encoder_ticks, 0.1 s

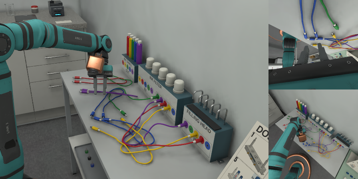R joints -38 -1 112 -20 100 148, 467 219 99, -18 -58 -80, 95 -31 1, 29. Camera 240 -906 710, 29 84 -46, 95 -32 2
1617,2039,3323,1815,3187,3734,29

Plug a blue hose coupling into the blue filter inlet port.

1625,2038,3337,1880,3196,3833,29
